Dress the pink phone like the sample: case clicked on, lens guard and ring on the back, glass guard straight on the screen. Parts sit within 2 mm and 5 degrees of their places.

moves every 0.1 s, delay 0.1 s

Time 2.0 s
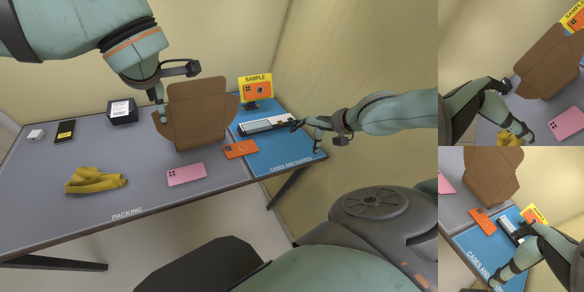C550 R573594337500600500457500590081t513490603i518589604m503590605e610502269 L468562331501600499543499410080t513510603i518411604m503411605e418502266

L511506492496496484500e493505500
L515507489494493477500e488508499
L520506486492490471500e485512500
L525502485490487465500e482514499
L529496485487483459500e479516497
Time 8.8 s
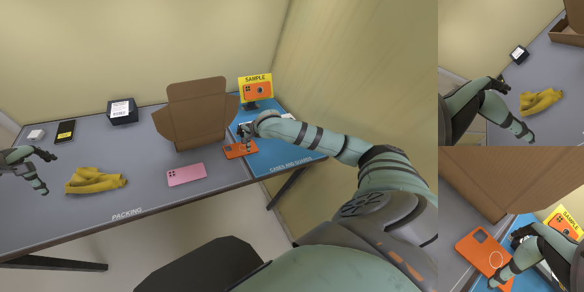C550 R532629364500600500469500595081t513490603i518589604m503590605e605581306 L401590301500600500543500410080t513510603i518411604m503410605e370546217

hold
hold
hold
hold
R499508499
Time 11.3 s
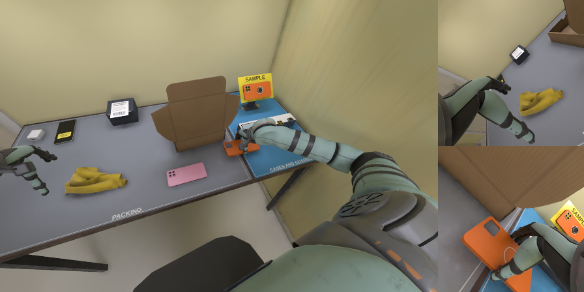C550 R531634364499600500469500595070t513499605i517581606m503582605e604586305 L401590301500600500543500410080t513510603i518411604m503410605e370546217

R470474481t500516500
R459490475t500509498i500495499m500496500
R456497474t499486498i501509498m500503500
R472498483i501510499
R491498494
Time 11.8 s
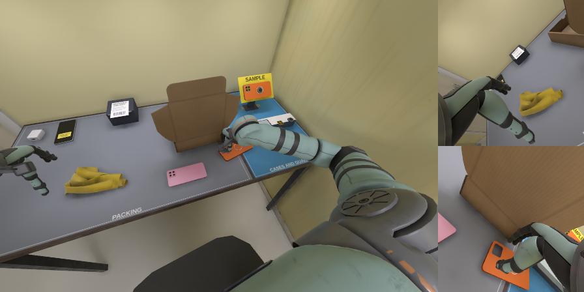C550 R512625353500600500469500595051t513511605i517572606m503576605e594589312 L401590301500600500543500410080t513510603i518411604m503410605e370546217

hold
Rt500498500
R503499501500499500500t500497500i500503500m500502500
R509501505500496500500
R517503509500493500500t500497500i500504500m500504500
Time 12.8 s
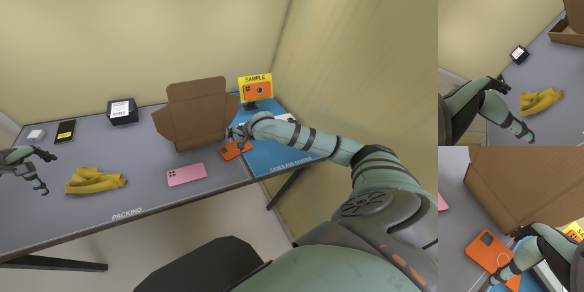C550 R525629362500600500450500587081t513493604i518586605m503586605e603582308 L401590301500600500543500410080t513510603i518411604m503410605e370546217

R505510505t500499500i500501500
R501506501
hold
R500498499
hold
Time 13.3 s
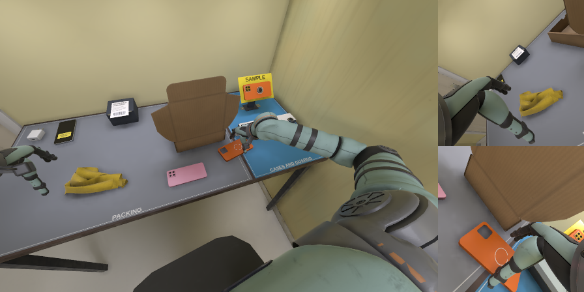C550 R528632364500600500447500585081t513491604i518587605m503587605e604582307 L401590301500600500543500410080t513510603i518411604m503410605e370546217

hold
R501507503t500499500i500501500m500501500
R503515506
R503514506
R502511503t500503501i500497501m500498500
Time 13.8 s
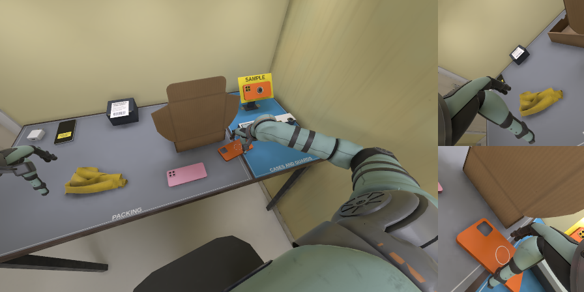C550 R528638366500600500447500585081t513490604i518587605m503588605e603584307 L401590301500600500543500410080t513510603i518411604m503410605e370546217

R501509501t500508501i500495501m500496500
R500508500i500496500m500496500
R500504499i500497500m500495500
Rt500499500i500500499m500495500
R500499499i500502500
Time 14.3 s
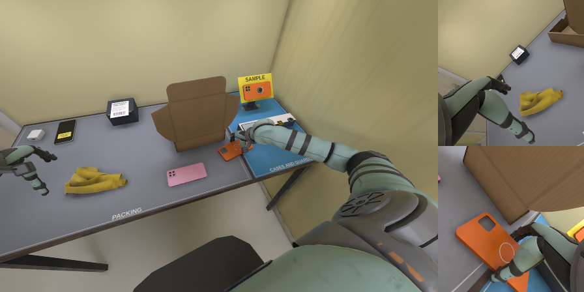C550 R529641367500600500447500585074t513497604i518583605m503583605e602587306 L401590301500600500543500410080t513510603i518411604m503410605e370546217

Rt500503500i500498500m501500500
Rt500512501i499493501m500498500
Rt500518501i499488501m500495500
Rt500519501i499488501m500493500
Rt501519500i500487501m500492500
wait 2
R502488494
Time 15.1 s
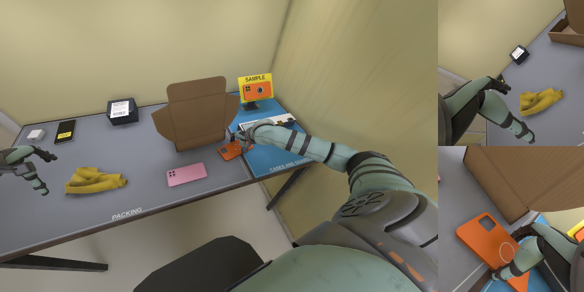C550 R529641367500600500447500585070t513499605i518581605m503582605e602587306 L401590301500600500543500410080t513510603i518411604m503410605e370546217

R503476487
R499469481500501500500
R491468476500502500500
R476478475500503500500
R463490476499505500500
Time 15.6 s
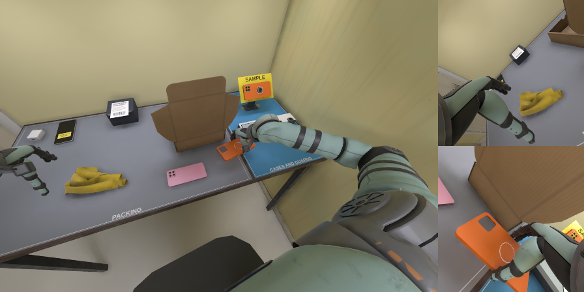C550 R526629358500600501449499586070t513499604i518581605m503582605e606581306 L401590301500600500543500410080t513510603i518411604m503410605e370546217

R457496477499506500500
R456497477500505500500
R457497476500505500500
R457497475500506500500
R457497475500506500500
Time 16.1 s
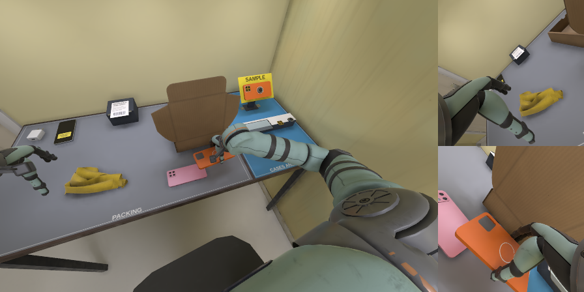C550 R502627345500600500459500591070t513499604i518581605m503582605e588593313 L401590301500600500543500410080t513510603i518411604m503410605e370546217

R458497476500505500500
R461498478500505500500
R466501481500504500500
R476509487500503501500
R488517492
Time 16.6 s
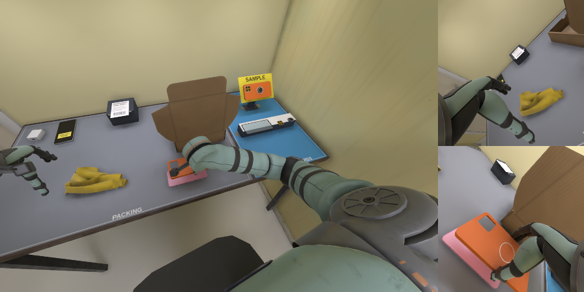C550 R481628334500600500467500594070t513499604i518581605m503582605e562604314 L401590301500600500543500410080t513510603i518411604m503410605e371546217

R496519496
R501518499
R502511500
hold
hold
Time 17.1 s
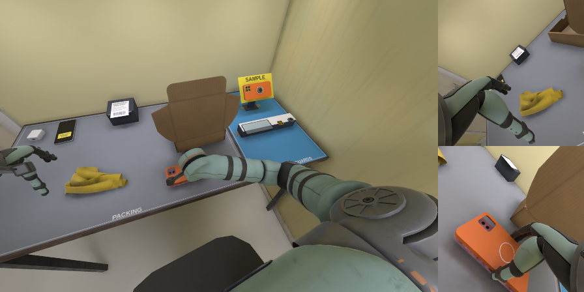C550 R478637333500600500468500595070t513499604i518581605m503582605e560607311 L401590301500600500543500410080t513510603i518411604m503410605e370546217

hold
R501498500501501500500
hold
R501498499500500500500
hold
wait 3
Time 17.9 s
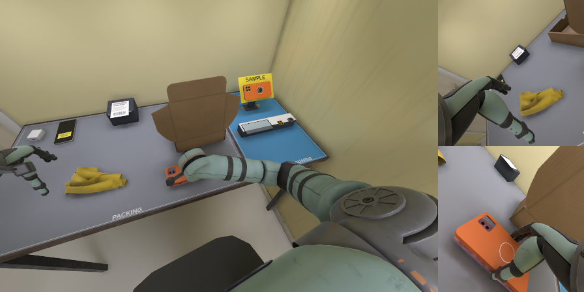C550 R478636333500600500469500595070t513499604i518581605m503582605e560607311 L401590301500600500543500410080t513510603i518411604m503410605e371546217

hold
R501503499
R500507499e502498502
R500507499500499501500
R501504499
R501503499
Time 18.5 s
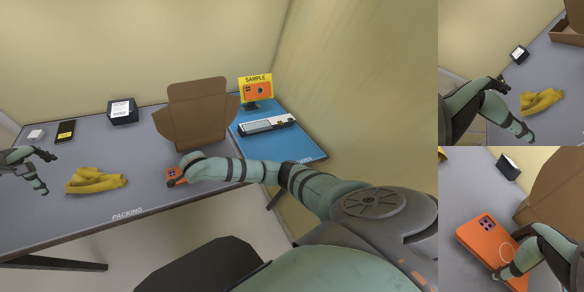C550 R478640333499600500468499595070t513499604i518581605m503582605e561607311 L401590301500600500543500410080t513510603i518411604m503410605e370546217

R501503499t500514501i500491501m500495500
R501502499t500505500i500497500m500498500
Rt500499500i500501500m500501500
Rt500499500i500501500m500501500
Rt500498500i500502500m500502500
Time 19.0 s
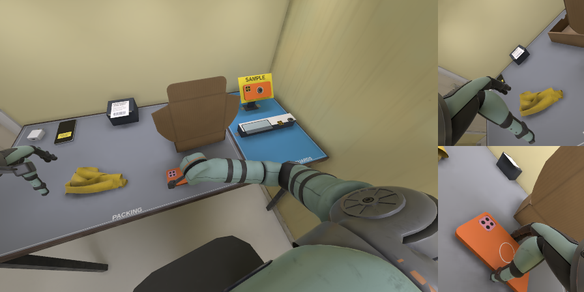C550 R478641332499600500468499595073t513497604i518582605m503583605e561607311 L401590301500600500543500410080t513510603i518411604m503410605e370546217

Rt500498500i500502500m500503500
Rt500495500i500504500m500505500
Rm500503500
hold
hold
Rm501500500
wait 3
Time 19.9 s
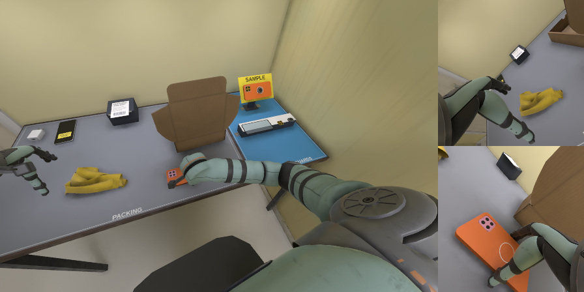C550 R478641332499600500468499595081t513491604i518587605m504587605e561607311 L401590301500600500543500410080t513510603i518411604m503410605e370546217

R500498499
R498495498
R496492497t500505500i500498500m500497500
R494492497500501499500t500511500i500492500m500491500
R495492498t500514500i500488500m500488500
R497494498t500512500i500488500m500488500
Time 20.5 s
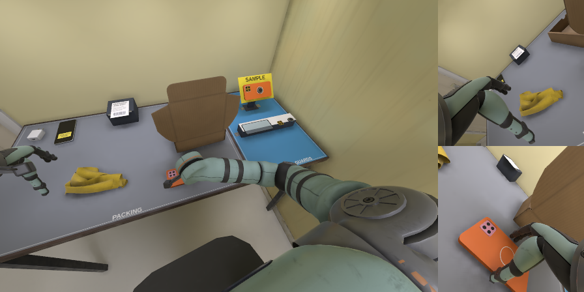C550 R476638332500600500469500595066t513501604i518579605m504579605e557608311 L401590301500600500543500410080t513510603i518411604m503410605e371546217

Rt500506500i500495500m500495500
Rt500504500i500495500m500495500
Rt500504500i500498500m500499500
Rt500509500i500494500m500497500
Rt500502500i500499500m500499500
Rt500498500m500498500
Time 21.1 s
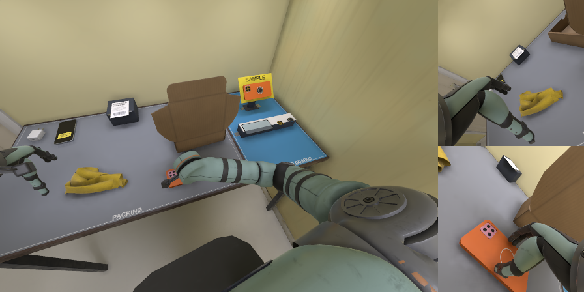C550 R475638331500600500469500595046t513512604i518569605m504572605e557608311 L401590301500600500543500410080t513510603i518411604m503410605e370546217

hold
hold
hold
R501499500
R501501500
R501503499
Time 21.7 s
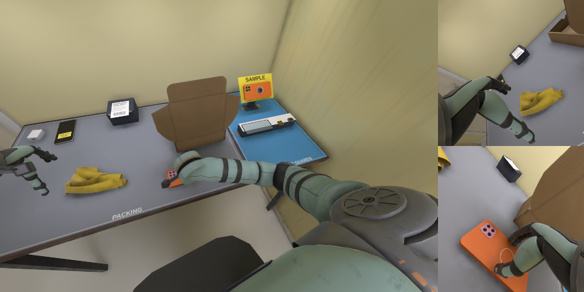C550 R475638331500600500469500595049t513509604i518570605m504570605e557608311 L401590301500600500543500410080t513510603i518411604m503410605e370546217

R501504499
R501504500
R501506499
R501508499
R501510499
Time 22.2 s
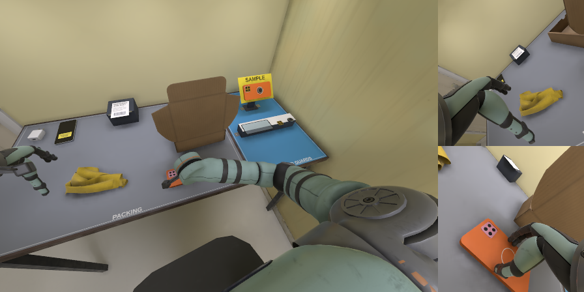C550 R475639332500600501469499595049t513508604i518570605m504570605e557608311 L401590301500600500543500410080t513510603i518411604m503410605e370547217

R501512500t500500501m499501501
R501514499
R502515499
R501500501500500500500m500501501
R501500500
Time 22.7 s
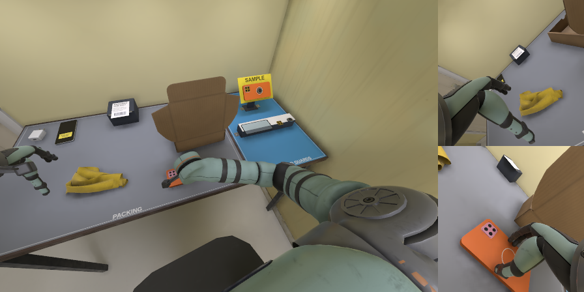C550 R474639333499600500469500595049t512508604i517570605m503570605e556608312 L401590302500600500543500410080t513510603i518411604m503410605e370547218

L501498501
hold
R502500498
hold
R502499499m500501500
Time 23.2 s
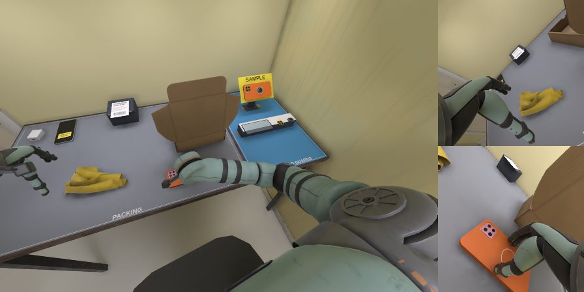C550 R475639332499600500469499595049t513509605i518571605m503570605e557608311 L401590301500600500543500410080t513510603i518411604m503410605e370546217

R502491499t500500499
R502484499
R501488499m500499500
Rt500499500m500499500
R501498499500500499500
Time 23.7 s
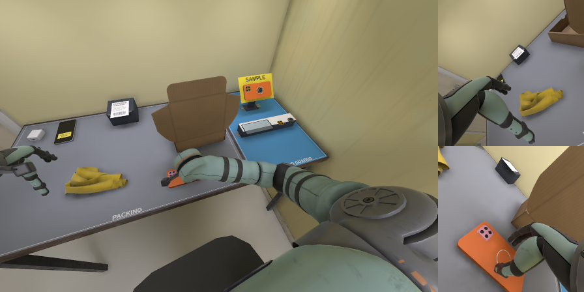C550 R475635331499600500469500595049t513509604i518571605m503571605e556608310 L401590301500600500543500410080t513510603i518411604m503410605e370546217

hold
hold
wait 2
Ri500501500m500499499
Rt500495501i499506501m500487495
Rt500488500i497513500m501472480
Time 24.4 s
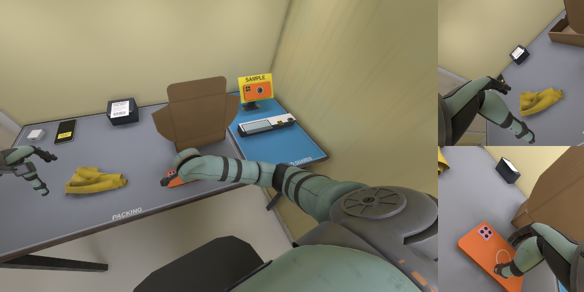C550 R475635331500600500469500595050t513508604i518571605m503569605e556608310 L401590301500600500543500410080t513510603i518411604m503410605e370546217

Rt500487500i495513499m502469466
Rt500487499i496512498m501480464
Rt500491498i498507498
Ri499504499
Rm500500497
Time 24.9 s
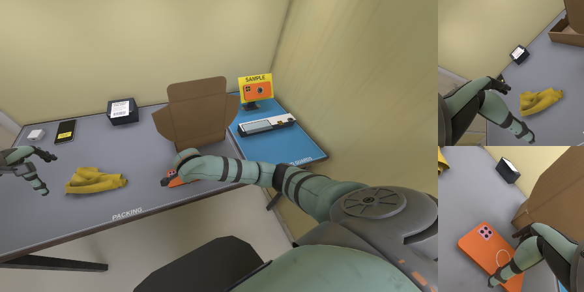C550 R475635331500600500469500595059t513491604i513588604m505537565e556608310 L401590301500600500543500410080t513510603i518411604m503410605e371546217

Rt500499500
Rm500500499
R502491500
R504478501e499496504
R517477505e512494506
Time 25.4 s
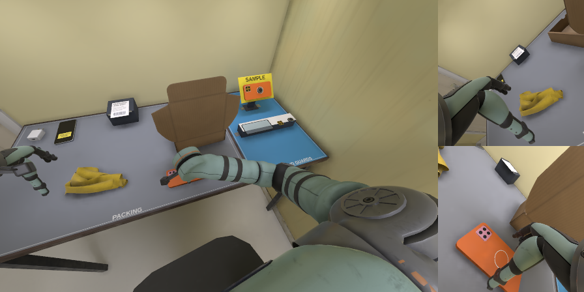C550 R476632332500600500469500595061t513489603i513589604m505537563e556608310 L401590301500600500543500410080t513510603i518411604m503410605e371546217

R535486511e533492504
R547494515e547490502
R551496517e552486500
R552496518500500500500e553482497
R550496517e551478494
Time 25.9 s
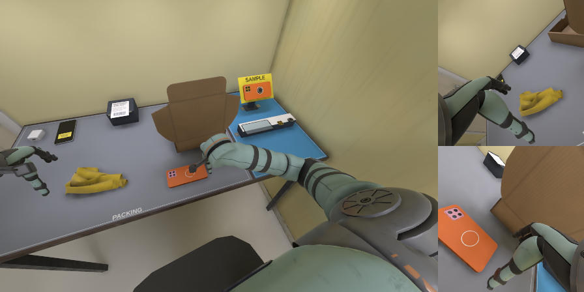C550 R497627339500600500468500595061t513489603i513589604m505537562e574603312 L401591301500600500543500410080t513510603i518411604m503410605e370547217

R550497517
R550497517
R550497518
R549497519i500499500
R547497522t500502501i500498501
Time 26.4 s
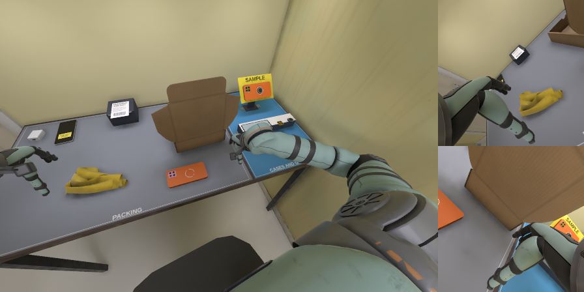C550 R525626349500600500468500595061t513489603i513589604m505537562e602589305 L401591301500600500543500410080t513510603i518411604m503410605e370547217

R546497526t500508502i500492502m500500499
R544496530t500505501i500495501m501500500
R540496533t500502500i500496501m501500500
R538497535t500505501i500493501m500500499
R537497536t500501500i500498499m499500500
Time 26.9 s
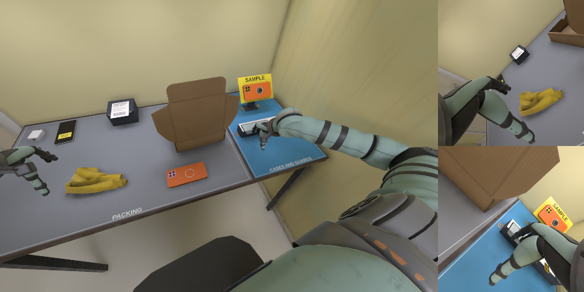C550 R551625368500600500468500595052t513495604i513581606m506537562e616571299 L401591301500600500543500410080t513510603i518411604m503410605e370547217

R537496537t500504498i500496495
R537496537t500507494i500498493m500500501
R537496536t500509491i500492488
R537496536i500496493e491507511
R535497535i500497494
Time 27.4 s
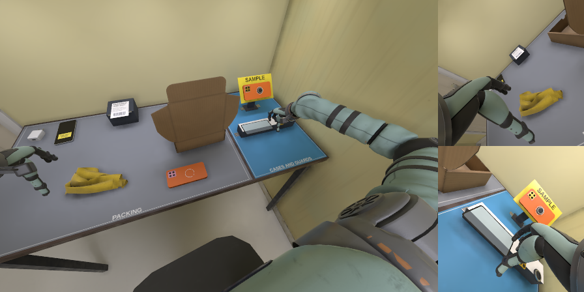C550 R570623387500600500468500595031t507511603i513572596m505538562e615568301 L401591301500600500543500410080t513510603i518411604m503410605e370547217

R531498532i500496496
R522503522t505491492
R511512511t500489499i500496498
R504512503t500499499i500497499m500500499
Rt500501495i500499500m500499500
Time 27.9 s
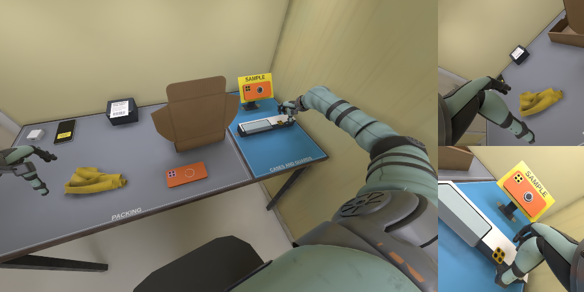C550 R583626400499600500468500595036t513503600i513567591m505537563e609573307 L401590301500600500543500410080t513510603i518411604m503410605e370546216

Rt500508490
Rt500504498i500498500
Rt500504502i501493499m500500498
Rt500501498i500500501m500501500
Rt500498499i500501500
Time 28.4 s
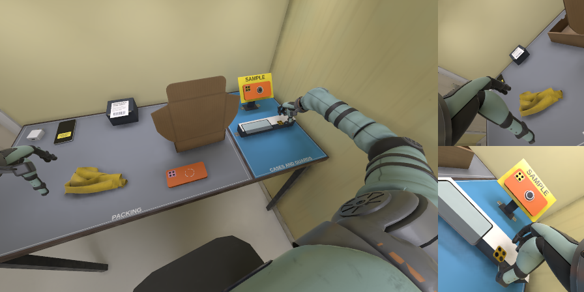C550 R583627400500600500468500595026t513510595i514562591m505536562e608574307 L401590301500600500543500410080t513510603i518411604m503410605e370546217

Rt500503498i500498500m500500499
Rt500500497i500502500m500500501
Rt500500498i499500500m500499500
Rt500506497i500497499m500500499
R499498499t500502499i500502500m500501500
Rm500500501
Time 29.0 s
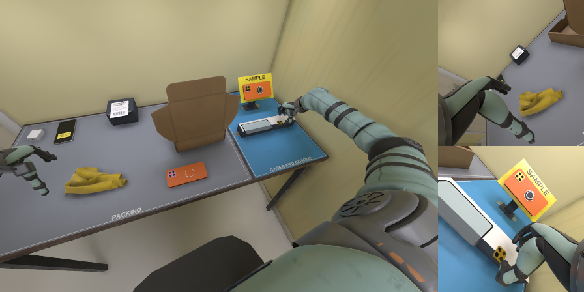C550 R583627400500600500468500595023t513513591i514562591m505536562e608574307 L401590301500600500543500410080t513510603i518411604m503410605e370546217

Rm500500501
hold
hold
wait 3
R500504499
R500510499
